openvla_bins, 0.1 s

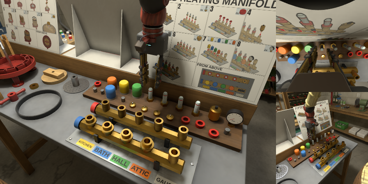R 48 -40 658, 1 80 60, 89 27 -37, 36. Base. Camera 1322, -2 -80 -60

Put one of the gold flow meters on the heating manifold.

128 133 133 128 128 128 70 128 128 128
